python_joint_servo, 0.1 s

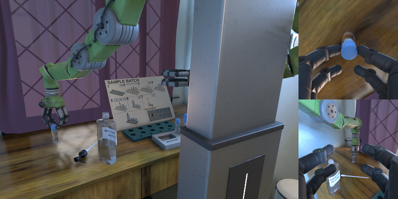R joints -11 -68 7 130 124 -56 -13, 216 7 1091, 58 82 0, 82 -58 -1, 41, tips 18 -29 146, 18 28 146, -18 28 146, -18 -29 146. L joints 23 28 19 35 29 -97 -125, 560 402 837, 0 0 -100, 66 75 0, 21, tips 19 19 145, 18 -18 145, -18 -18 144, -18 18 144. Torso joints 825. Base. Camera -458 445 1206, 85 -46 -25, -48 -88 1
right.servo_j([-0.184, -1.180, 0.127, 2.267, 2.172, -0.976, -0.225])
right.gripper.move(0.041)
right.move_thumb(0.018, -0.029, 0.146)
right.move_index(0.018, 0.028, 0.146)
right.move_middle(-0.018, 0.028, 0.146)
right.move_ring(-0.018, -0.029, 0.146)
left.servo_j([0.400, 0.480, 0.327, 0.608, 0.513, -1.694, -2.176])
left.gripper.move(0.021)
left.move_thumb(0.019, 0.019, 0.145)
left.move_index(0.018, -0.018, 0.145)
left.move_middle(-0.018, -0.018, 0.144)
left.move_ring(-0.018, 0.018, 0.144)
torso.move(0.825)
base.move(0.000, 0.000, 0.000)

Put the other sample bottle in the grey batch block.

right.move_thumb(0.018, -0.028, 0.146)
right.move_index(0.018, 0.029, 0.146)
right.move_middle(-0.018, 0.029, 0.146)
left.move_thumb(0.019, 0.020, 0.147)
left.move_index(0.018, -0.019, 0.147)
left.move_middle(-0.018, -0.018, 0.147)
left.move_ring(-0.018, 0.018, 0.147)
